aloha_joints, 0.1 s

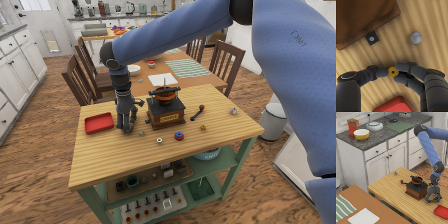R joints 114 3 -115 97 -64 21 19, 708 156 2, -1 0 -100, -96 27 1, 11, tips 0 -19 158, 15 16 160, -15 14 159. Torso joints 497. Base. Head -3 38. Camera 143 -6 526, 79 -3 -62, -4 -100 0
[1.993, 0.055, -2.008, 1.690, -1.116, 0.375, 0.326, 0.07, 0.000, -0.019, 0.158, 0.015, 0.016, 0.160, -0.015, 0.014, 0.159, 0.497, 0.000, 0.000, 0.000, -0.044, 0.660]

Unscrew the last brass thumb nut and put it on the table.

[1.993, 0.055, -2.008, 1.691, -1.116, 0.375, 0.326, 0.00, 0.000, -0.017, 0.157, 0.015, 0.014, 0.159, -0.015, 0.012, 0.158, 0.497, 0.000, 0.000, 0.000, -0.041, 0.661]
